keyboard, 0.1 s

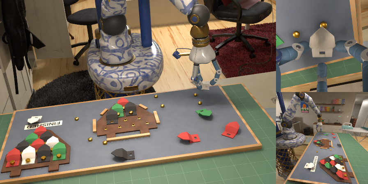R 194 631 1172, 9 100 -1, 67 -5 74, 44, tips 0 -31 147, 28 16 147, -23 13 146. Base. Camera 707, -4 49 87, 100 8 0

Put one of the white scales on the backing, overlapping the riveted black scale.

> a21 r2 s10 e6 x2
